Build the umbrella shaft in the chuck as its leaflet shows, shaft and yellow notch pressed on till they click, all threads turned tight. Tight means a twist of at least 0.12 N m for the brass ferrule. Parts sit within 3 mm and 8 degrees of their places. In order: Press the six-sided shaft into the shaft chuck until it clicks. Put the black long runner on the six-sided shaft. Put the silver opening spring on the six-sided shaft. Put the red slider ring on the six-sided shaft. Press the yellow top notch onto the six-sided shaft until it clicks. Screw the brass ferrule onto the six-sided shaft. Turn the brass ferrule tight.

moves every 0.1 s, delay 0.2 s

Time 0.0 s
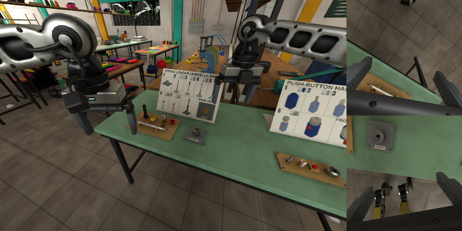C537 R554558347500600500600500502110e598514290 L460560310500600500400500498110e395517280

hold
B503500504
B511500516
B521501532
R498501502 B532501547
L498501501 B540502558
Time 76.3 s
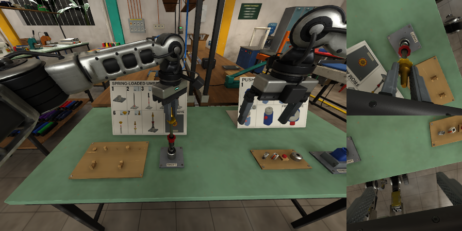C535 R562551318500600500600500501110e615511271 L497561337501600500428501431020e434518304

L500500500500553500500
L500500500500554500500
L500500500500554500500
L500500500500554500500
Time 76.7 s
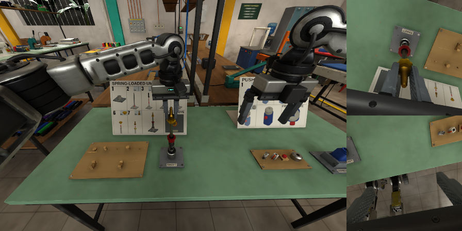C535 R562551318500600500600500501110e615511271 L497561337501600500400501504020e434519304

L500500500500550500500
L500500500500531500500
L500500500500511500500
hold
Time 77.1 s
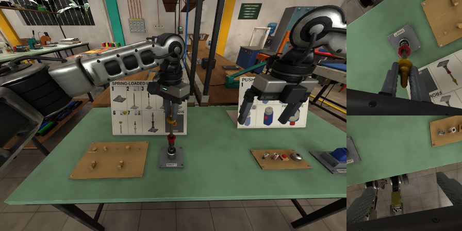C535 R562551318500600500600500501110e615511271 L497561337500600499429501570020e434520304

hold
L500500500500500500511
hold
hold
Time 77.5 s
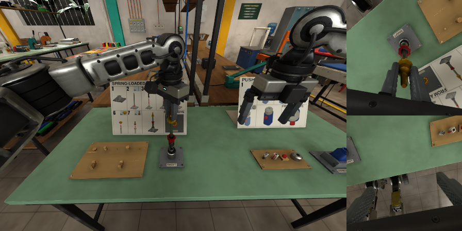C535 R562551318500600500600500501110e615511271 L497561337500600499432501573022e434520304

hold
L500500500500496500500
L500500500500478500500
L500500500500458500500
L500500500500448500500
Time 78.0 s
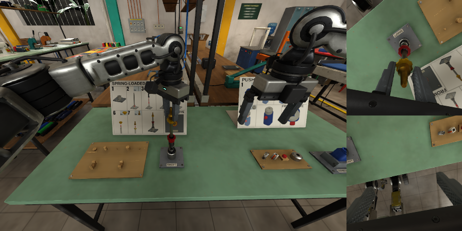C535 R562551318500600500600500501110e615511271 L497561337500600499431501573031e434520304

L500500501500447500500
L500500501500447500500
L500500500500446500500
L500500500500446500500e499494499
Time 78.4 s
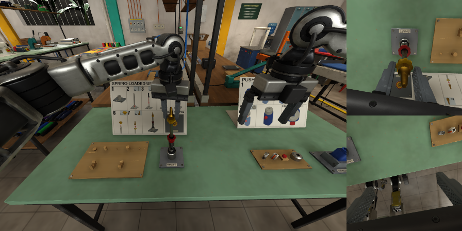C535 R562551318500600500600500501110e615511271 L497561337501600500401501510031e434519304

L500500500500447500500
L500500500500447500500
L500500500500446500500
L500500500500446500500
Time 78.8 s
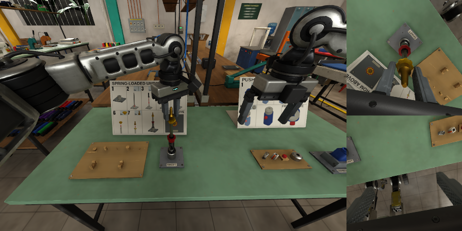C535 R562551318500600500600500501110e615511271 L497561337501600500424500435031e434517304

L500500500500447500500
L500500500500447500500
L500500500500446500500
L500500500500446500500
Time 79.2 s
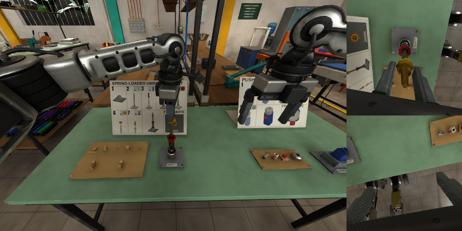C535 R562551318500600500600500501110e615511271 L497561337500600500493500400031e434516304

L499500500500447500500
L500500500500447500500
L500500500500446500500
L500500500500446501500
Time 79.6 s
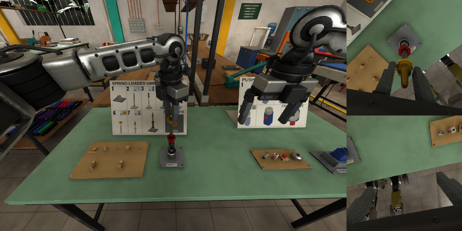C535 R562551318500600500600500501110e615511271 L497561337500600500567500426031e434515303

L500500500500447501500
L500500500500447500500
L500500500501447500500
L500500500500446500500
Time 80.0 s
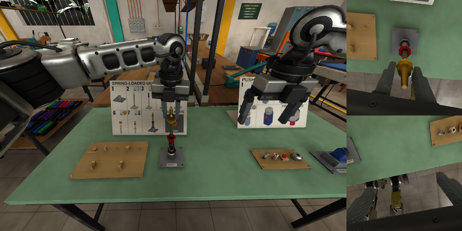C535 R562551318500600500600500501110e615511271 L497561337499600500600501497031e434514303

L500500499500446500500
L500500500500447500500
L500500500500447500500e500492498
L500500500500446500500
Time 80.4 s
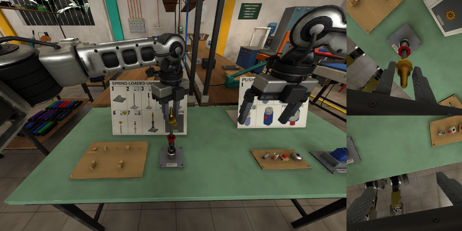C535 R562551318500600500600500501110e615511271 L497561337499600500572501570031e434512303

L500499500500450500500
L500500500500469500500
L500500500500489500500
hold
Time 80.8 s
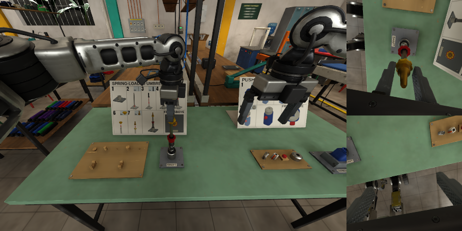C535 R562551318500600500600500501110e615511271 L497561337500600499502501600031e434509302

L500500500500500500469
hold
hold
hold
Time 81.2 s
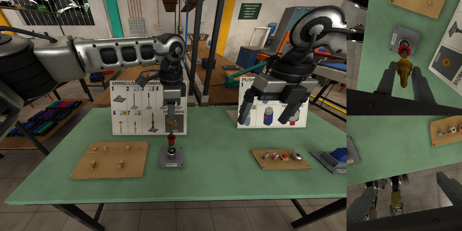C535 R562551318500600500600500501110e615511271 L497561337500600499492501600020e434509302

L500500500500504500500
L500500500500523500500
L500500500500542500500
L500500500500551500500
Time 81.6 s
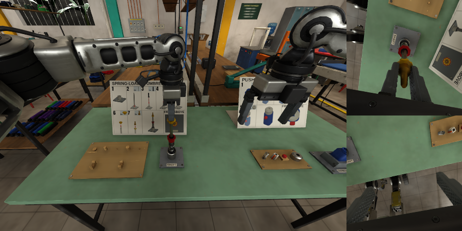C535 R562551318500600500600500501110e615511271 L497561337500600499494501600020e434509302

L500500500500553500500
L500500500500554500500
L500500500500554500500
L500500500500554500500
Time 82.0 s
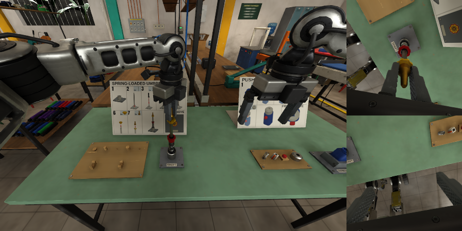C535 R562551318500600500600500501110e615511271 L497561337500600500560500580020e434511303

L500500500500554500500
L500500500500553500500
L500500500500553500500
L500500500500554500500
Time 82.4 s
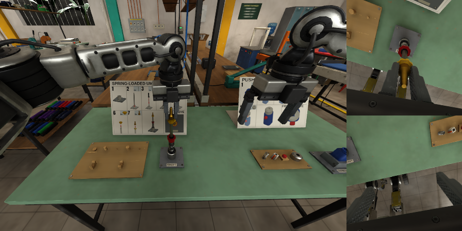C535 R562551318500600500600500501110e615511271 L497561337500600500600500502020e434513303

L500500500500554500500
L500500500500553500500
L500500501500553500500
L500500501500554500500
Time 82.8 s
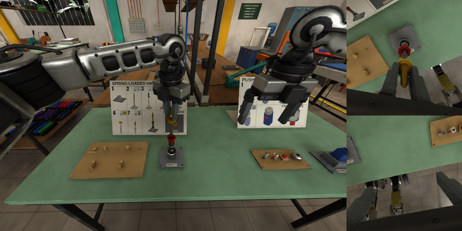C535 R562551318500600500600500501110e615511271 L497561337500600500571500430020e434515303

L500500500500554500500
L500500500500554500500
L500500500500553500500
L500500500500553500500
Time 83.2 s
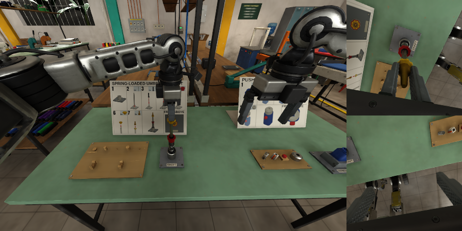C535 R562551318500600500600500501110e615511271 L497561337500600500509500400020e434517304

L500500501500554500500
L500500501500554500500
L500500500500553500500
L500500500500553500500
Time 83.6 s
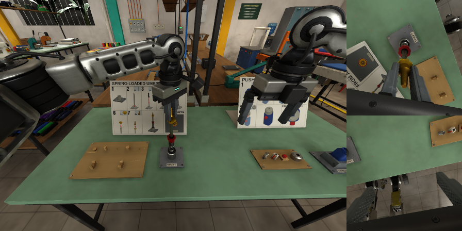C535 R562551318500600500600500501110e615511271 L497561337501600500427500431020e434518304

L500500500500554500500
L500500500500554500500
L500500500500554500500
L500500500500554500500
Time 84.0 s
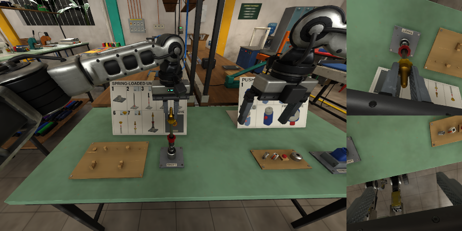C535 R562551318500600500600500501110e615511271 L497561337501600500400501504020e434519304

L500500500500550500500
L500500500500531500500
L500500500500511500500
hold
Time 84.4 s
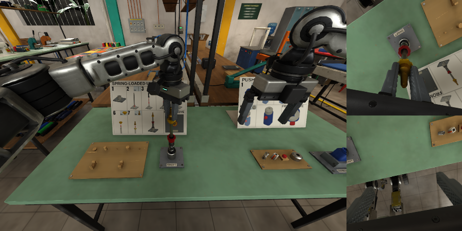C535 R562551318500600500600500501110e615511271 L497561337500600499429501571020e434520304

hold
L500500500500500500511
hold
hold
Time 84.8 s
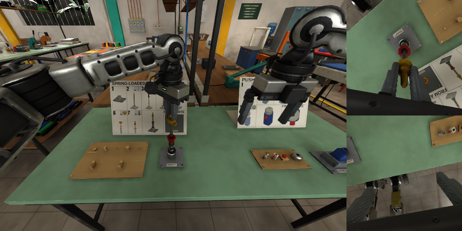C535 R562551318500600500600500501110e615511271 L497561337500600499432501574025e434520304

hold
L500500500500488500500
L500500500500467500500
L500500500500452500500
L500500500500447500500
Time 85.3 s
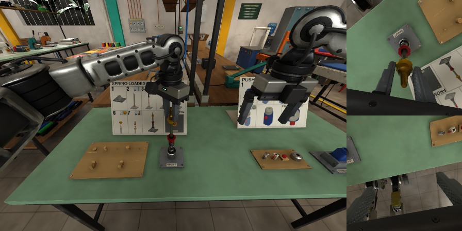C535 R562551318500600500600500501110e615511271 L497561337500600499427501569031e434520304

L500500501500446500500
L500500501500446500500
L500500500500447500500
L500500500500447500500
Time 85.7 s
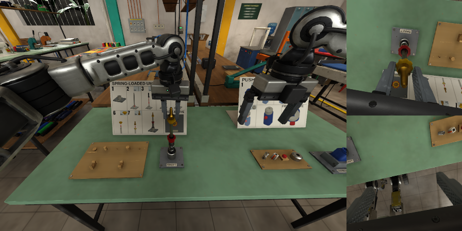C535 R562551318500600500600500501110e615511271 L497561337500600500400500500031e434519304

L500500500500446500500e499494499
L500500500500446500500
L500499500500447500500
L500500500501447500500
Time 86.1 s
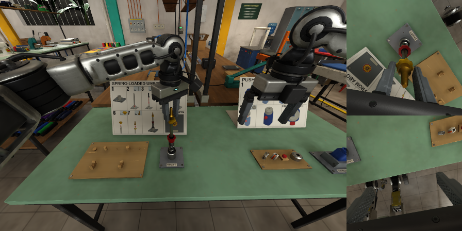C535 R562551318500600500600500501110e615511271 L497561337500600500430500428031e434518304

L500500500501446500500
L500500500500446500500
L499500500500446500500
L500500500500447500500
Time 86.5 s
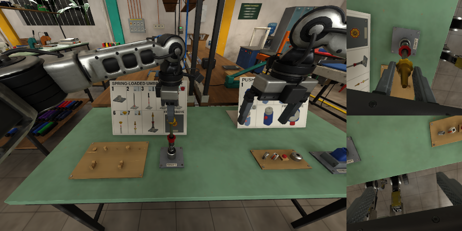C535 R562551318500600500600500501110e615511271 L497561337500600501503501400031e434517304

L500500500500447500500
L500500500500446500500
L500500500500446500500
L500500500500447500500
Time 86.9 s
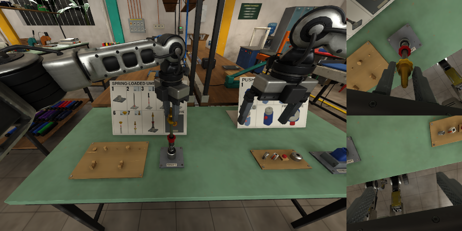C535 R562551318500600500600500501110e615511271 L497561337500600500574501433031e434515303

L500500500500447500500
L500500500500447500500
L500500500500446500500
L500500500500446500500
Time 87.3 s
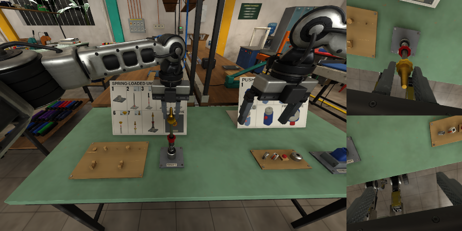C535 R562551318500600500600500501110e615511271 L497561337499600500600501496031e434514303

L500500500500447500500e500492498
L500500500500447500500
L500500499500446500500
L500499500500446500500
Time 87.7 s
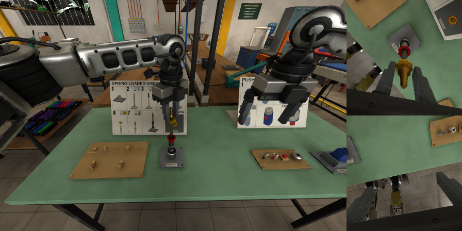C535 R562551318500600500600500501110e615511271 L497561337500600500565501576031e434512303

L500500500500459500500
L500500500500480500500
hold
hold
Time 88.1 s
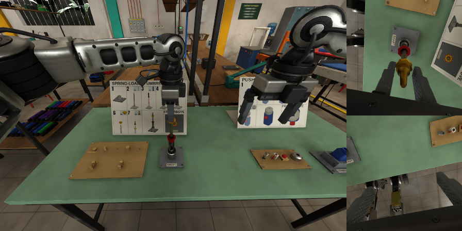C535 R562551318500600500600500501110e615511271 L497561337500600499497501600031e434509302

L500500500500500500469
hold
hold
hold
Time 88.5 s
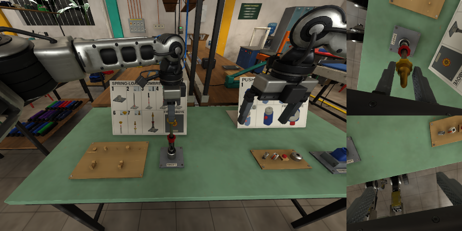C535 R562551318500600500600500501110e615511271 L497561337500600499492501600020e434509302

L500500500500512500500
L500500500500534500500
L500500500500549500500
L500500500500553500500
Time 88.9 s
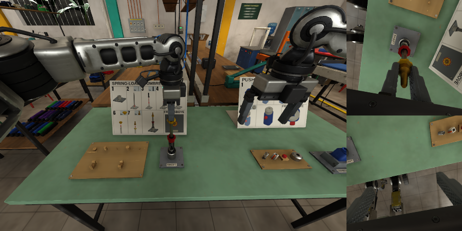C535 R562551318500600500600500501110e615511271 L497561337500600499499501600020e434509302

L500500500500553500500
L500500500500553500500
L500500500500554500500
L500500500500554500500
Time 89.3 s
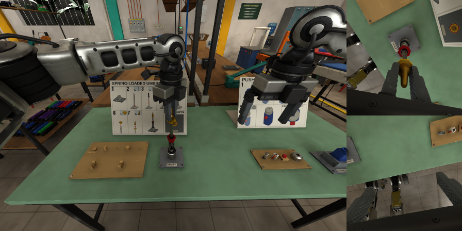C535 R562551318500600500600500501110e615511271 L497561337500600500568500573020e434512303

L500500500500553500500
L500500500500553500500
L500500500500554500500
L500500500500554500500
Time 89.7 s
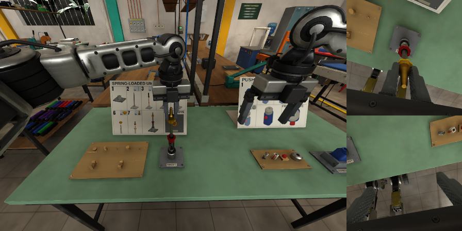C535 R562551318500600500600500501110e615511271 L497561337500600500600500503020e434514303

L500500500500554500500
L500500500500553500500
L500500500500553500500
L500500500500554500500
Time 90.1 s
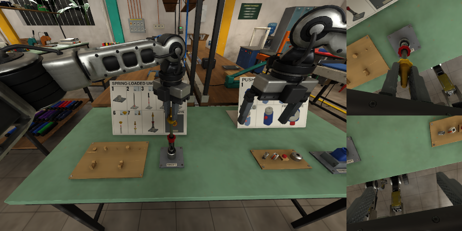C535 R562551318500600500600500501110e615511271 L497561337500600500571500430020e434516303

L500500500500554500500
L500500500500554500500
L500500501500553500500
L500500501500553500500
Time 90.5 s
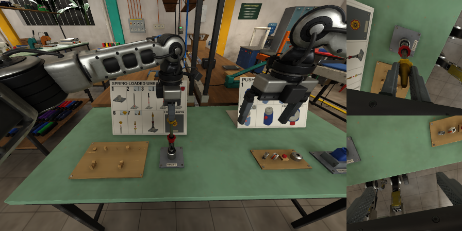C535 R562551318500600500600500501110e615511271 L497561337500600500499500400020e434517304

L500500500500554500500
L500500500500554500500
L500500500500554500500
L500500500500554500500
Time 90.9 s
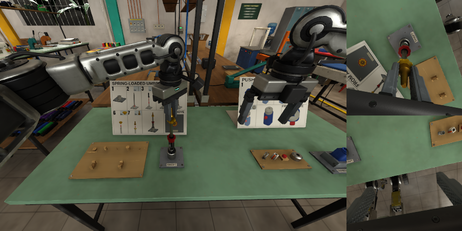C535 R562551318500600500600500501110e615511271 L497561337500600500435500424020e434518304

L500500500500554500500
L500500500500555500500
L500500500500555500500
L500500500500554500500
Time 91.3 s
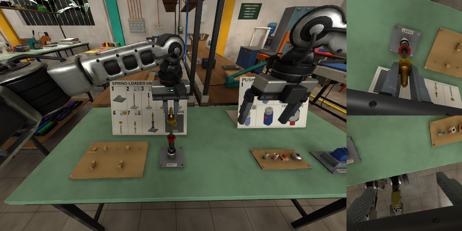C535 R562551318500600500600500501110e615511271 L497561337501600500400501504020e434519304

L500500500500542500500
L500500500500521500500
hold
hold
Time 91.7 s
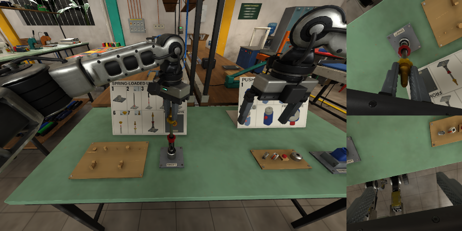C535 R562551318500600500600500501110e615511271 L497561337500600500428501570020e434520304

L499500500500501500516
hold
hold
hold
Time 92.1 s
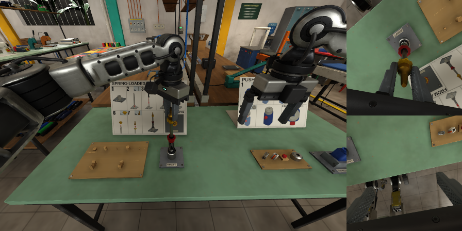C535 R562551318500600500600500501110e615511271 L497561337500600500432500574036e434520304

L500499500
L500495500
L500488500
L499479499
L495473497500500500506
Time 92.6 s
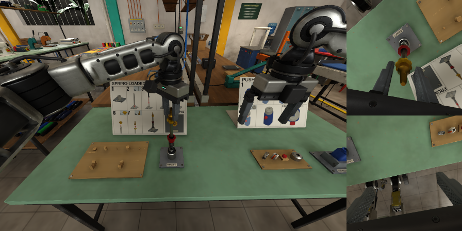C535 R562551318500600500600500501110e615511271 L497561337500600500433501574036e434520304

L485476492e488484496
L475483487500499500508e474481492
L464491482e460488488
L457496478500500500508
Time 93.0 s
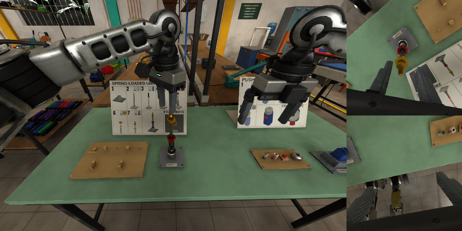C535 R562551318500600500600500501110e615511271 L494551335500600500433500574042e432514303

L456498477
L459498478
L469499483
L480500490
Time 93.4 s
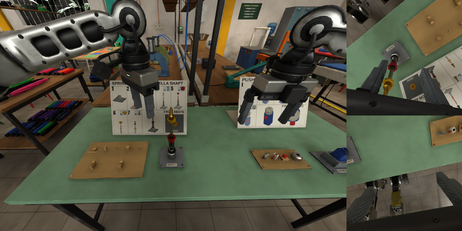C535 R562551318500600500600500501110e615511271 L477548326501600500432500574058e414512297

L491500495
L497500499499500500503
L500500500
hold
